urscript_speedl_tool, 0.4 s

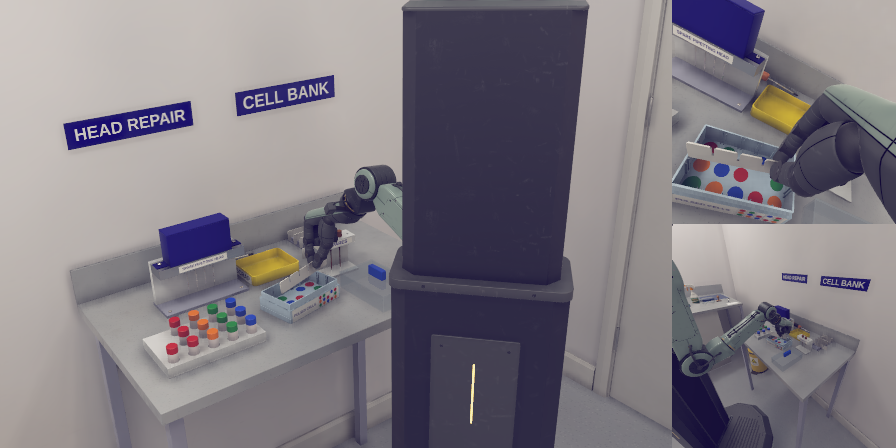R -73 719 1451, -22 97 -7, -58 -7 81, 0, tips 20 49 148, 23 65 150, 8 54 76, -13 52 68. Base. Camera 821, -1 40 92, 100 4 0

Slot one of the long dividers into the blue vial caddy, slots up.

speedl(in_tool([0.000, -0.001, 0.006, 0.00, 0.00, 0.00]), a=5)
rq_move(255)
set_thumb([0.000, 0.000, 0.000])
set_index([0.000, 0.000, 0.000])
set_middle([0.000, 0.000, 0.000])
set_ring([0.000, 0.000, 0.000])
set_base([0.000, 0.000, 0.000])
